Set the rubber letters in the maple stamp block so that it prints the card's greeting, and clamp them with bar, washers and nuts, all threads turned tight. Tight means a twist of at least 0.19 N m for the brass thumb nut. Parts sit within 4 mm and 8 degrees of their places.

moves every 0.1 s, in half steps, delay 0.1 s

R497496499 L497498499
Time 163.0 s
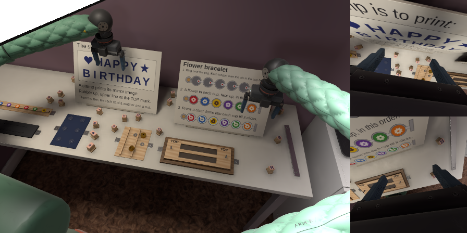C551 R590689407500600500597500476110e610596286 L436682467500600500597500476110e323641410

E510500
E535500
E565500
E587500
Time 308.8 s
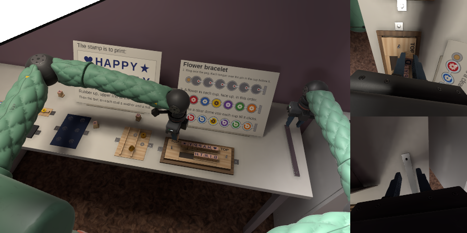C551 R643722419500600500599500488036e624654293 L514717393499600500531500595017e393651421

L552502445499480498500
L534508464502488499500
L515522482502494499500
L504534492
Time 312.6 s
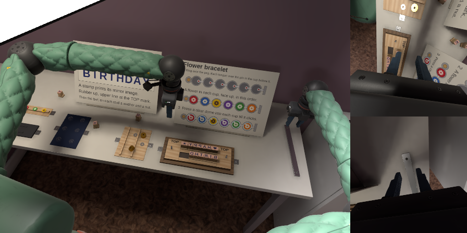C551 R643722418500600500599500488036e624654292 L501687415499600497518503598036e375638420

L485496610
L495498608498500501500
L501498608498500501500e535510502
L509498607498500501500
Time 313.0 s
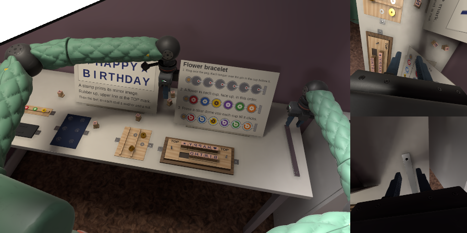C551 R643722419500600500599500488036e624654292 L500687440498600494517507598036e375640421

L514498603
L517500600500500500500
L518498589
L513496564
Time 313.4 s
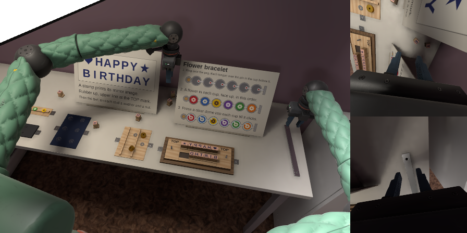C551 R643722419500600500599500488036e624654292 L503687459498600492518508598036e385641421

L507496538
L504496518
hold
L499496498500500500500
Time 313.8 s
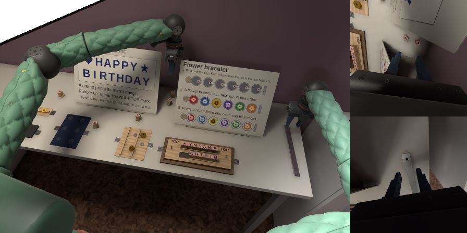C551 R643722419500600500599500488036e624654292 L505687467498600493518508598036e389641420

hold
hold
L499506498499500496500
L501514497498502494500
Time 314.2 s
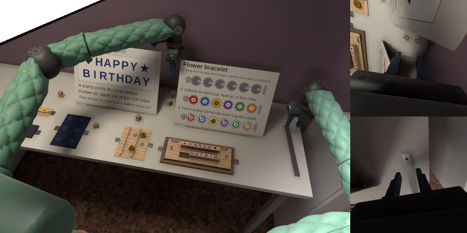C551 R643722419500600500599500488036e624654292 L505687467498600492518508598036e389642420

L506522500497504491500
L511528500498504488500
L511534502499506485500
L517534505498508484500
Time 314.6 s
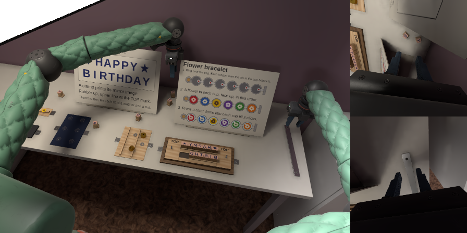C551 R643722419500600500599500488036e624654292 L507693467505599490521508597036e387648421

L517536506500506483500
L515534507502506482500
L509534507503504486500
L505532507506500494500
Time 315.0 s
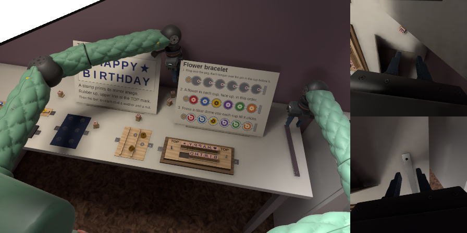C551 R643722419500600500599500488036e624654292 L511703470517598490527505596036e385655422

L503530508509496497500
L501530508512496498500
L500532511515494499500
L498530513516492498500
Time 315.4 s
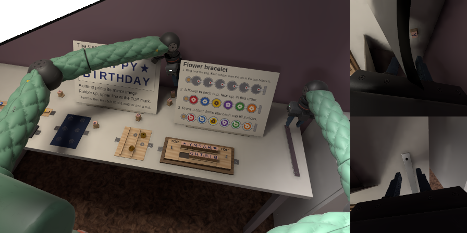C551 R643722419500600500599500488036e624654292 L512709471519598498525498597036e384658422

L498530511516492498500
L499526509516490498500
L499526509518490498500
L496524508516490496500
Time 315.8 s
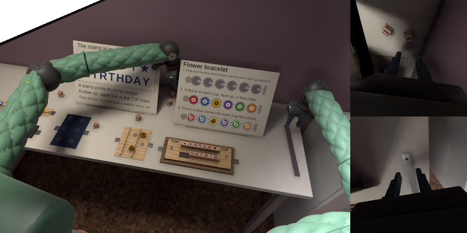C551 R643722419500600500599500488036e624654292 L512716474520597511518485597036e382659422

L495518504511492496500
L496514501508494497500
L496508501504496499500
L497504499502496499500e517506500
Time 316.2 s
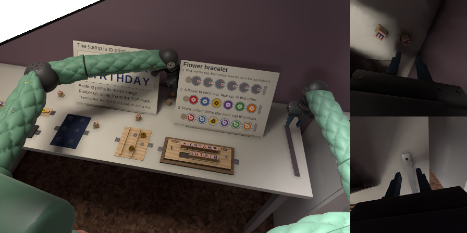C551 R643722419500600500599500488036e624654292 L512721475521596520512477597036e380661422

hold
hold
hold
L497498499
L497502499502498499500
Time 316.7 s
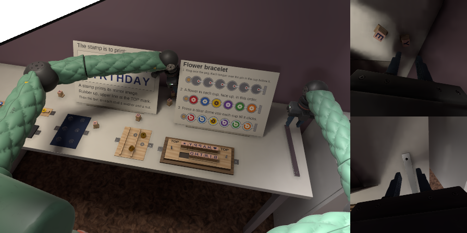C551 R643722419500600500599500488036e624654292 L512721475521596521511477597036e380660422

L496506499504496499500
L496506499504494499500
L496506499501492497500
L496508499501492497500
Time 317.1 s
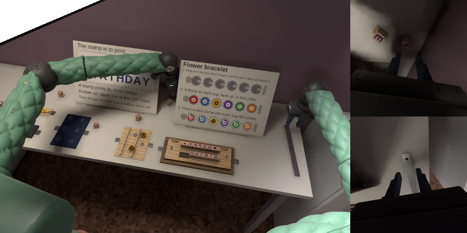C551 R643722419500600500599500488036e624654292 L511723476521595523507475597036e379660422

L494508500504490499500
L495508498502490499500
L495506498502490499500
L494508496502490499500
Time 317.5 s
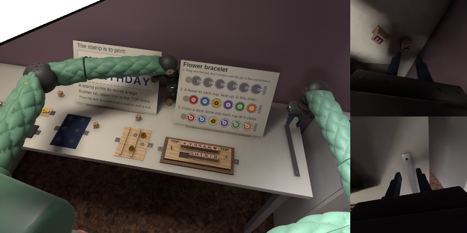C551 R643722419500600500599500488036e624654292 L511726476520595526500474597036e379661422

L492506496499490498500
L492506496499488498500
L492506496500488500500
L492508496498488501500
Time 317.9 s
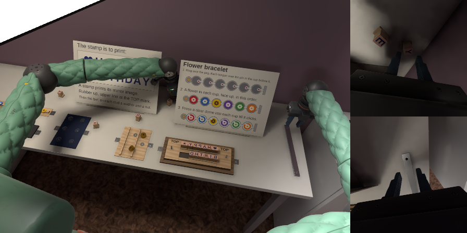C551 R643722419500600500599500488036e624654292 L510728475518594528492474596036e379662422

L490508497496488501500
L490506497496488499500
L492506496497488499500
L492506495498488501500
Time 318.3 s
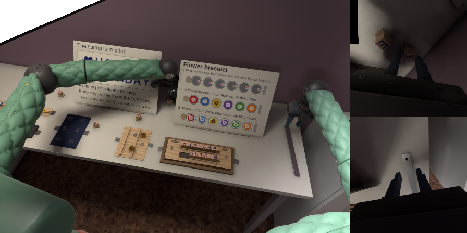C551 R643722419500600500599500488036e624654292 L508730475516595527483476596036e379663422

L492504496498490501500
L495500498
hold
L497496499500500500464
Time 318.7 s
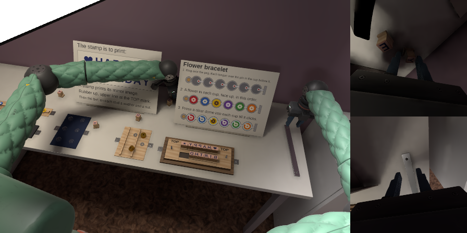C551 R643722419500600500599500488036e624654292 L507731475514595526478477595036e379663422

hold
L499496498
hold
hold
hold
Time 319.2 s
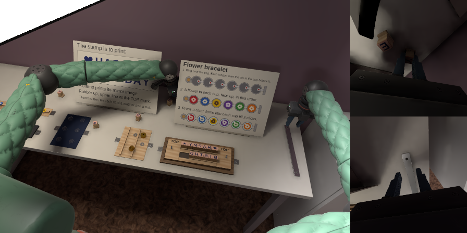C551 R643722419500600500599500488036e624654292 L508731475514595527478477595017e379663422

hold
hold
L502494499502508499500
L504488501504514499500
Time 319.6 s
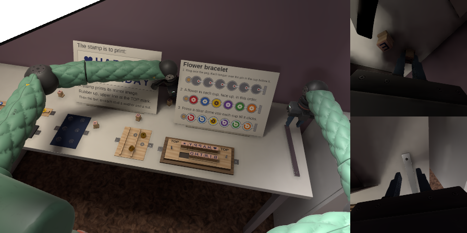C551 R643722419500600500599500488036e624654292 L508731475514595527480476595017e379663422

L507480502504520499500
L510474503504524501500
L510472503504524501500
L507474502502522499500
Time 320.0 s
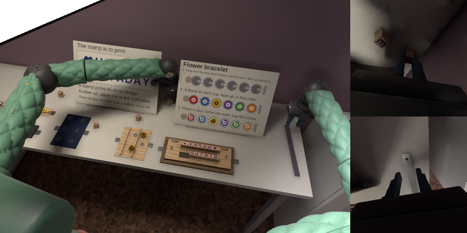C551 R643722419500600500599500488036e624654292 L510727476519595527496474596017e379662422

L504474501498522501500
L504472499494520502500
L505470496492516503500
L504470492491514503500
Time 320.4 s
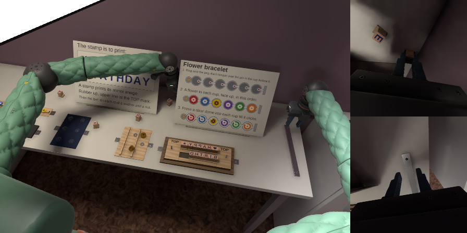C551 R643722419500600500599500488036e624654292 L512721476521596521510477597017e380660422

L501470491489512504500
L498468490486510503500
L497470491486508503500
L496470489486508503500
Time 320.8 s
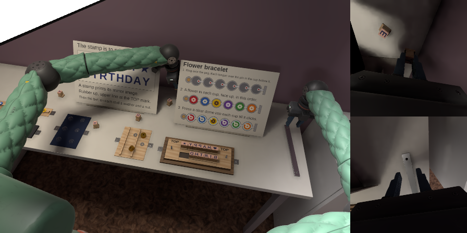C551 R643722419500600500599500488036e624654292 L512715474519598508519488597017e382659422

L498468488485508501500
L498468488485508501500
L495470487485506501500
L497468486487506500500
